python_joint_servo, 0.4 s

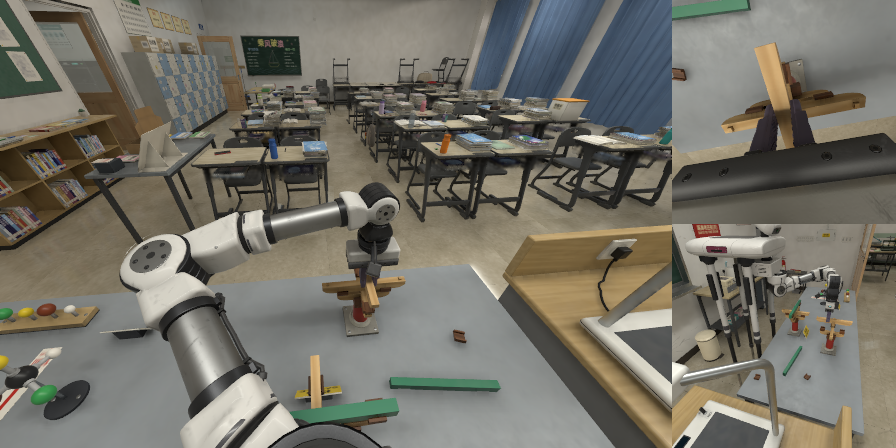R joints -43 99 78 123 76 95 100, 611 -131 238, 0 -1 -100, 1 100 -1, 17. Torso joints 675. Base. Camera 257 -10 682, 80 -9 -59, -11 -99 0
arm.servo_j([-0.758, 1.730, 1.356, 2.142, 1.319, 1.655, 1.738])
arm.gripper.move(0.017)
torso.move(0.675)
base.move(0.000, 0.000, 0.000)

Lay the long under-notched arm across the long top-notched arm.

arm.servo_j([-0.761, 1.721, 1.370, 2.148, 1.336, 1.647, 1.739])
arm.gripper.move(0.000)
